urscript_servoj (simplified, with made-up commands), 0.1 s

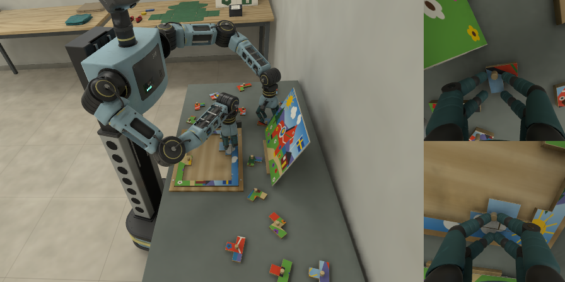R joints 47 8 -69 89 47 -99 -48, 403 31 31, -1 0 -100, -46 89 0, 6, tips 18 -12 130, 19 11 131, -19 5 128, -19 -7 129. L joints 82 43 -107 79 -92 67 -153, 530 258 26, 1 0 -100, -98 18 -1, 22, tips 19 19 131, 19 -19 131, -19 -19 131, -19 19 131. Torso joints 715. Base. Camera 672 -817 855, -28 69 -67, 95 31 -8
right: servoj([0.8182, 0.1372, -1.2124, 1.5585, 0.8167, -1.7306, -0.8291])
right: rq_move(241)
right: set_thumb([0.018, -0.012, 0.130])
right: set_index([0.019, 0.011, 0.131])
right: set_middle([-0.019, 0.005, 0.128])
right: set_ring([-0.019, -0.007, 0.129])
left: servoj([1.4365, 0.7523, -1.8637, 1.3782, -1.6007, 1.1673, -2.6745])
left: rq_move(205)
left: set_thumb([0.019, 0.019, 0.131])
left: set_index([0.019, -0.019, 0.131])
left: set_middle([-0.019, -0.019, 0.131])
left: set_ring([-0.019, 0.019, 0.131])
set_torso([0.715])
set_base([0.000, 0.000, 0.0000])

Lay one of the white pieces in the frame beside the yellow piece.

right: servoj([0.8178, 0.1380, -1.2124, 1.5584, 0.8158, -1.7287, -0.8289])
right: rq_move(245)
right: set_thumb([0.018, -0.013, 0.130])
right: set_index([0.019, 0.012, 0.131])
right: set_middle([-0.019, 0.006, 0.128])
right: set_ring([-0.019, -0.008, 0.129])
left: servoj([1.4365, 0.7517, -1.8634, 1.3770, -1.6001, 1.1679, -2.6753])
left: rq_move(223)
left: set_thumb([0.019, 0.015, 0.131])
left: set_index([0.019, -0.015, 0.131])
left: set_middle([-0.019, -0.015, 0.131])
left: set_ring([-0.019, 0.015, 0.131])
set_base([0.000, 0.000, 0.0001])
